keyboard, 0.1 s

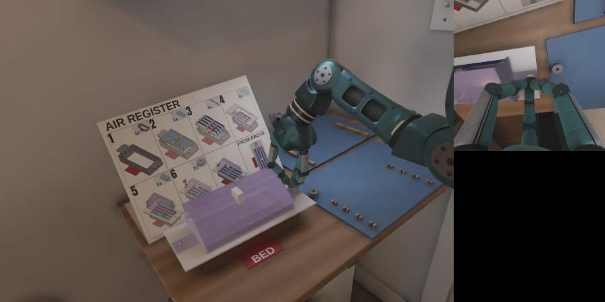R 101 436 607, -4 100 -3, 99 4 -16, 5, tips 0 -14 152, 9 5 153, -7 4 153. Base. Camera 525, -6 49 87, 99 12 0

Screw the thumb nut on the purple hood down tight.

> w1 i1 q12 x3 index -2 -1 0
